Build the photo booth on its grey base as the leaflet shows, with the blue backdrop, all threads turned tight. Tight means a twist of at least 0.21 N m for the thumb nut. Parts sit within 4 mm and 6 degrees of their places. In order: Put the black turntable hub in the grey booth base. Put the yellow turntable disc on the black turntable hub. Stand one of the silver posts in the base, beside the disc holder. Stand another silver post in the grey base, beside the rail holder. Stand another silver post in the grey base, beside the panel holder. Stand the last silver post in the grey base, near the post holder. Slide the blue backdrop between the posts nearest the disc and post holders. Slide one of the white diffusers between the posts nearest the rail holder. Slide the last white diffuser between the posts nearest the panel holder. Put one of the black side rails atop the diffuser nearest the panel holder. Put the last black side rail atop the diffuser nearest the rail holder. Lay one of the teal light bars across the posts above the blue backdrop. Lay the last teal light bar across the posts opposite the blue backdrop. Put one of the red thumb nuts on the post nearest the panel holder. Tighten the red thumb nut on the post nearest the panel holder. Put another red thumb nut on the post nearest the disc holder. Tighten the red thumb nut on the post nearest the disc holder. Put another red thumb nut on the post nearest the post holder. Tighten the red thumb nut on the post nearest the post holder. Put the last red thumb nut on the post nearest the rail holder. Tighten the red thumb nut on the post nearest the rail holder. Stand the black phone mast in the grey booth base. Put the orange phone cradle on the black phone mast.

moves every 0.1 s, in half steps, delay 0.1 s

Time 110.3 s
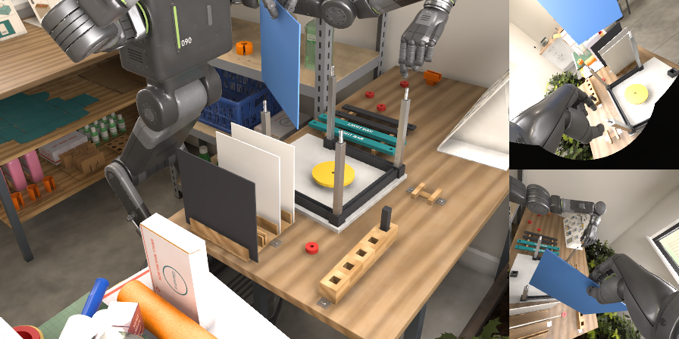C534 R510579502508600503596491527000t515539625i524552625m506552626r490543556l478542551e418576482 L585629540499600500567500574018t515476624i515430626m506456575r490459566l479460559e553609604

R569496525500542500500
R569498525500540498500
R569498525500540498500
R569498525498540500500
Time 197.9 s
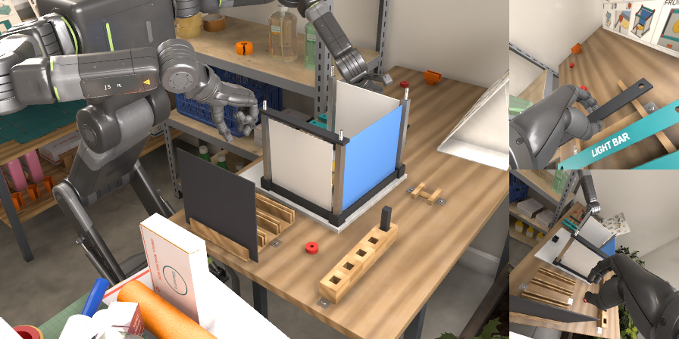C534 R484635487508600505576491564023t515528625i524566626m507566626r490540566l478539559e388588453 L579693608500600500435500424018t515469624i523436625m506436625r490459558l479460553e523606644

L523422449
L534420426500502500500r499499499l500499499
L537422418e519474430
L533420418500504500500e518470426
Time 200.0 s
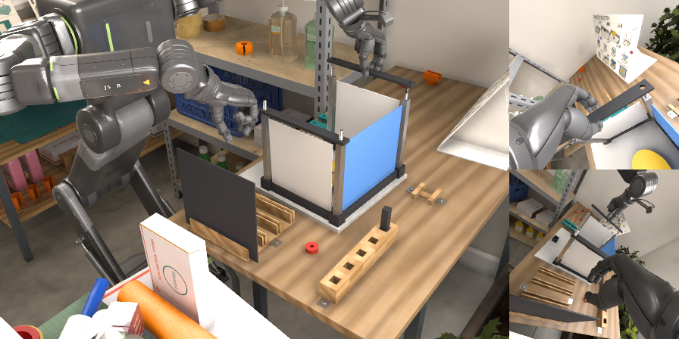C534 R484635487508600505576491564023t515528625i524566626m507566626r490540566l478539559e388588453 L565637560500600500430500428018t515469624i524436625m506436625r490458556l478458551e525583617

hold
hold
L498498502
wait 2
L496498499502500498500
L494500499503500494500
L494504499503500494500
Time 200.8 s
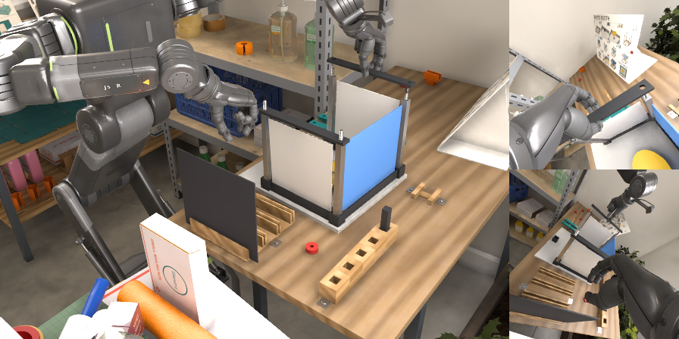C534 R484635487508600505576491564023t515528625i524566626m507566626r490540566l478539559e387588453 L565637560500600501430501428018t515469624i524436625m506436625r490458556l478458551e525583617

L496508499
L498510502t503474490i497515495r500499500
L498510502
L498510502
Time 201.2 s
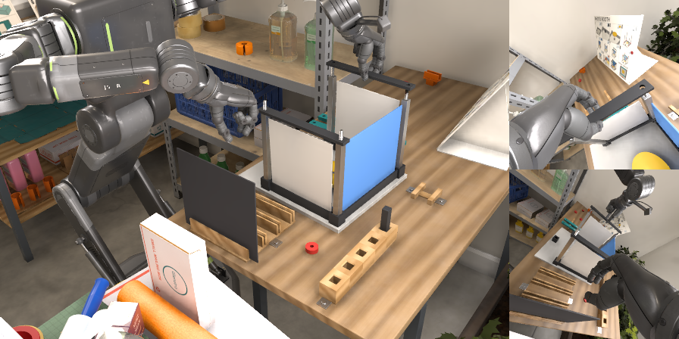C534 R484635487508600505576491564023t515528625i524566626m507566626r490540566l478539559e387588453 L565639560502600502431503428018t515469624i523436625m506436625r490457556l478458551e525584617

L498510502
L498510502
L498510502
L498510500
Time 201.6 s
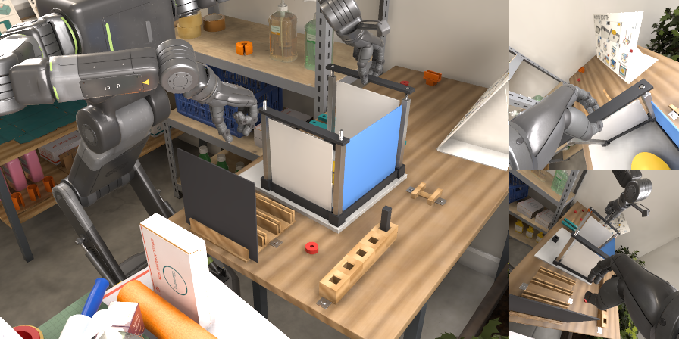C534 R484635487508600505576491564023t515528625i524566626m507566626r490540566l478539559e387588453 L565642560502600501431503428018t515469624i523436625m506436625r490457556l478458551e526585617

L498510500
L498510500
L498508502
L498510502
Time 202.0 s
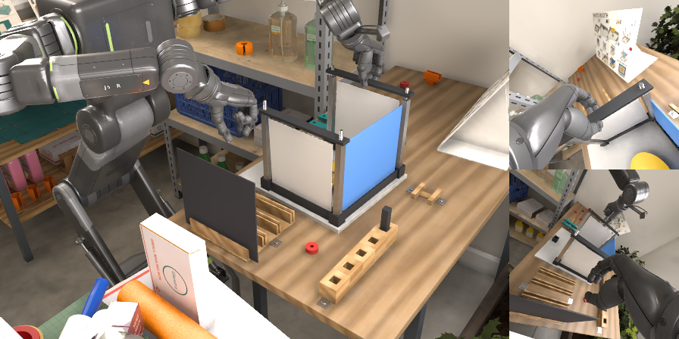C534 R484635487508600505576491564023t515528625i524566626m507566626r490540566l478539559e387588453 L565644560502600502431503428018t515469624i523436625m506436625r490457556l478458551e526586617

L498510502e501500496
L498510502e501500494
L498508500500500498500e501502496
L496510499e501506496
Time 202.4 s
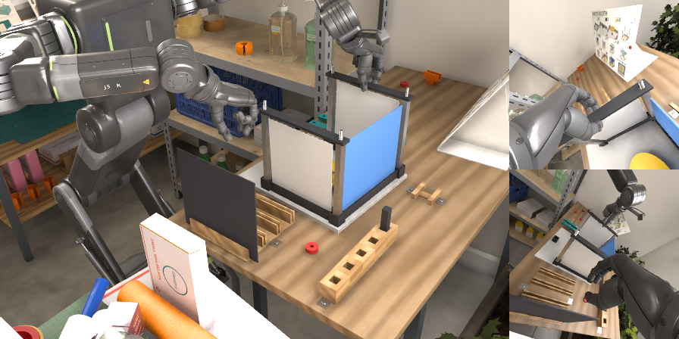C534 R484635487508600505576491564023t515528625i524566626m507566626r490540566l478539559e387588453 L565647560502600502431503428018t515469624i523436625m506436625r490457556l478458551e526586616

Le501504496
L500498502
L500498502
hold
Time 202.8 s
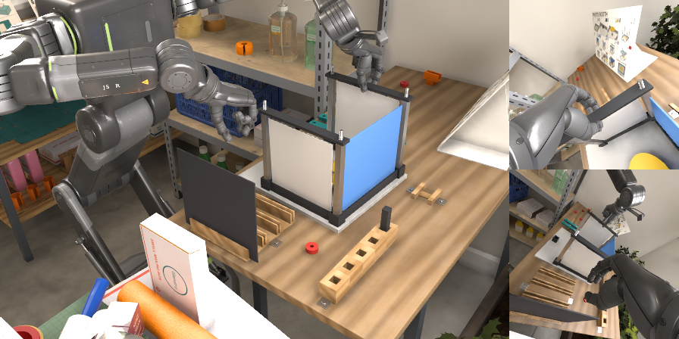C534 R484635487508600505576491564023t515528625i524566626m507566626r490540566l478539559e388588453 L565647560503600502431503428018t515469624i523436625m506436625r490457556l478458551e526587616

hold
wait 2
Lt501479493i499512496m500511496
Lt500492498i500505499m500504499
Lt500501500i500499500m500499500
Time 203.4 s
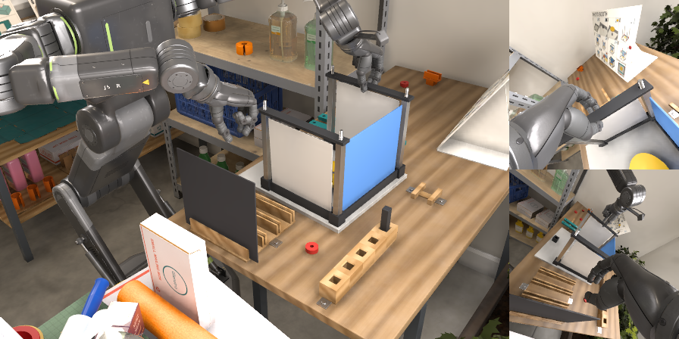C534 R484635487508600505576491564023t515528625i524566626m507566626r490540566l478539559e388588453 L565647560503600502431503428018t515469624i523436625m506436625r490457556l478458551e526587616

Lt500501500
Lt500501500i499498500m500498500
Lt500502500i500498500m500498500
Lt500505500i500495500m500495500r500500501l500500501
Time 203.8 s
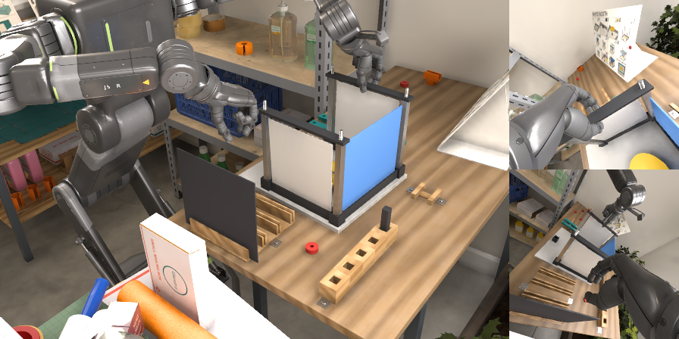C534 R484635487508600505576491564023t515528625i524566626m507566626r490540566l478539559e388588453 L565647560503600502431503428022t515472624i523434626m506434625r490457556l478458551e526587616

Lt500507500i500494500m500494500r500503503l500502504
Lt500505500i500496500m500496500r500502506l500501503
Lt500502500r500500504l501502505
Li501500500r500500503l501500503
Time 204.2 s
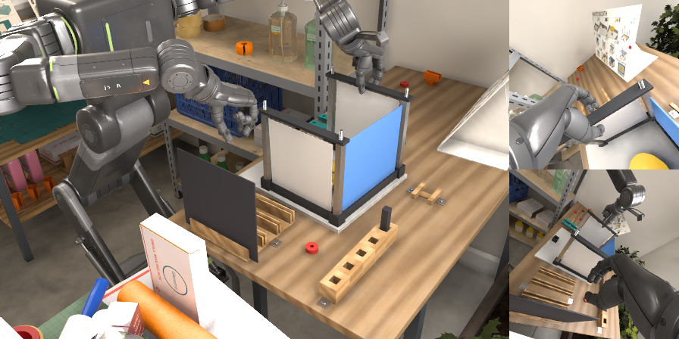C534 R484635487508600505576491564023t515528625i524566626m507566626r490540566l478539559e387588453 L565647560503600502431503428034t515478624i523428626m506428625r490459559l478460554e526587616

Lr500500502l500500503
Lr500500502l500500502
Lr500500502
Lr500500502l501500501
Ll501500501
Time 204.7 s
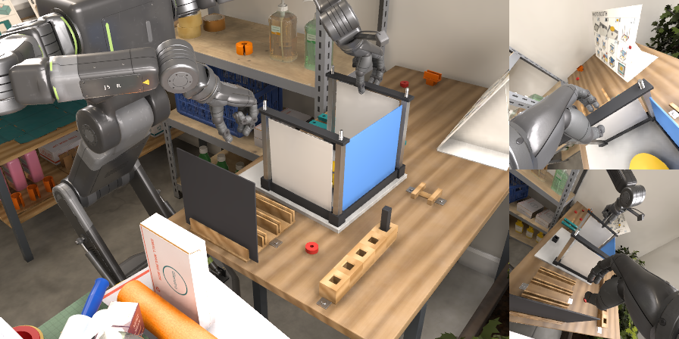C534 R484635487508600505576491564023t515528625i524566626m507566626r490540566l478539559e387588453 L565647560503600502431503428035t515478624i524428626m506428625r490459564l478460558e526587616

L498486502r500500501
L498462502r500501501
L502444502i500499500m500499500
L508440501500504500500
L516452502500514500500
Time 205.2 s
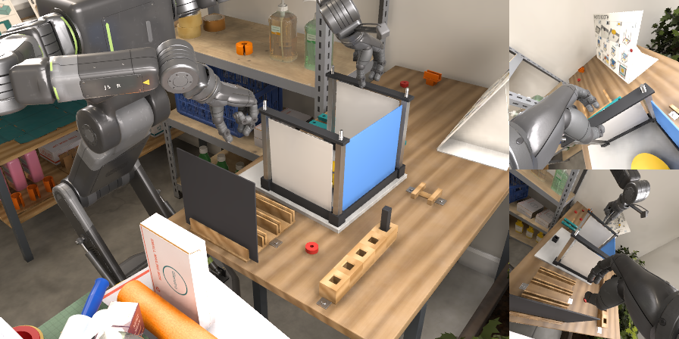C534 R484635487508600505576491564023t515528625i524566626m507566626r490540566l478539559e387588453 L565641560503600502430503428035t515478624i524428626m506428625r490460566l479461559e526585617

L520474503500526500500
L524492505500536500500
L527504506500540500500
L533506506500540500500e498500534
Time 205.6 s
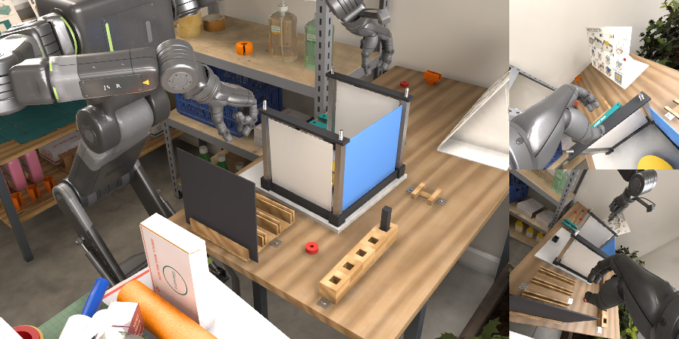C534 R484635487508600505576491564023t515528625i524566626m507566626r490540566l478539559e387588453 L569635560503600502420503440036t515478624i524428626m507427625r490460566l479460559e525583620

L533508506500540500500
L533508506498540500500
L531512506498542500500
L529514508498542500500
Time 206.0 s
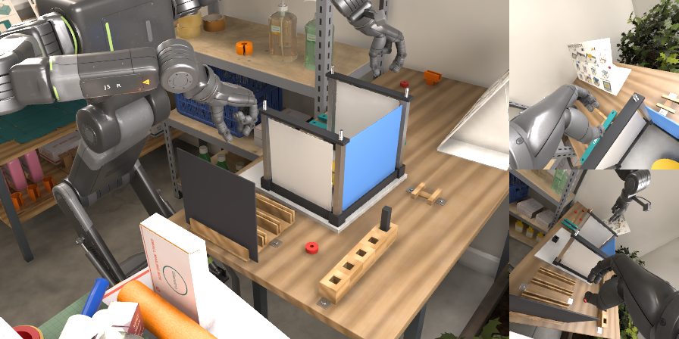C534 R484635487508600505576491564023t515528625i524566626m507566626r490540566l478539559e387588453 L576637561502600501407503464036t515478624i524428626m506427625r490460566l479460559e525584627

L523516511500540500500
L520518515500540500500
L516520516498540500500
L512520518498540500500
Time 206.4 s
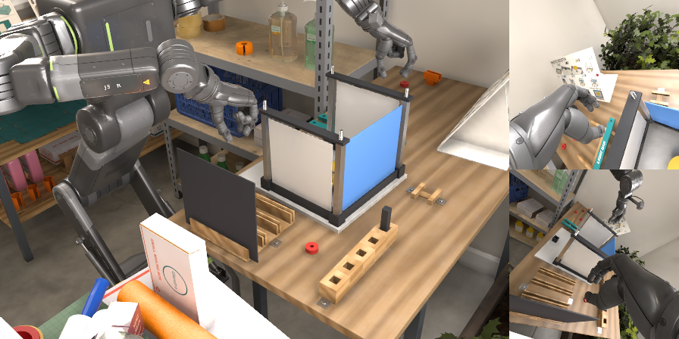C534 R484636487508600505576491564023t515528625i524566626m507566626r490540566l478539559e387588453 L582641563502600500400502491036t515478624i524428626m506427625r490460566l479460559e524587634

L506520517498540500500
L502518514500540500500e489510539
L500518514500540498500
L498516516500542498500
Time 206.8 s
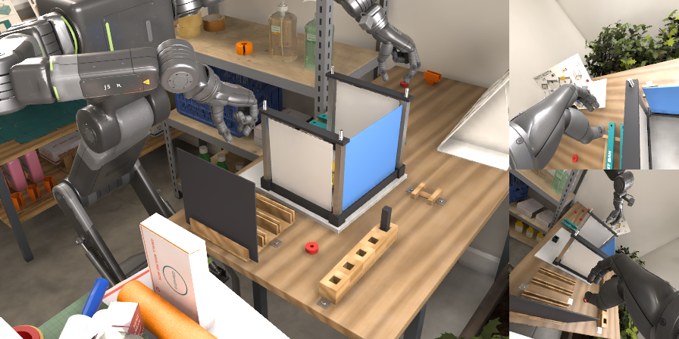C534 R484635487508600505576491564023t515528625i524566626m507566626r490540566l478539559e387588453 L584646566501600499402501519036t515478624i524428626m506427625r490460566l479460559e523591642

L496520518500542500500
L496518518498540500500
L493520519498540500500
L493522519500540500500
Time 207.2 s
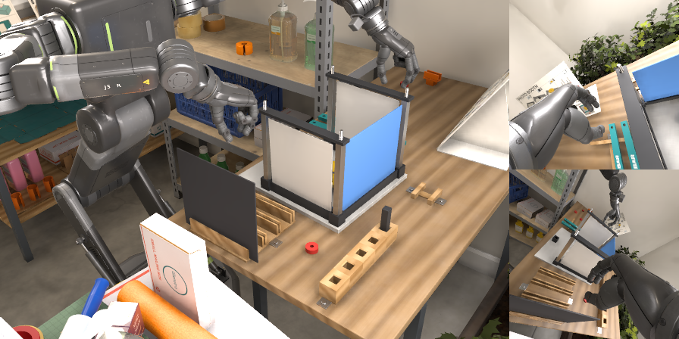C534 R484635487508600505576491564023t515528625i524566626m507566626r490540566l478539559e388588453 L584650570501600499411502546036t515478624i524428626m506427625r490460566l479460559e521594649

L491522521500540500500
L489524521500540500500
L487524522500542500500
L485526522500542500500
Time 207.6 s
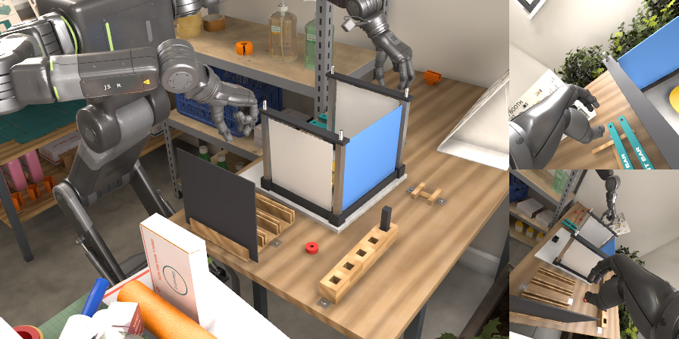C534 R484635487508600505576491564023t515528625i524566626m507566626r490540566l478539559e388588453 L583655574501600498427502568036t515478624i524428626m506427625r490460566l479460559e519597654

L485526522500542500500
L485524522500540500500
L487526524500540500500
L485526522500542500500
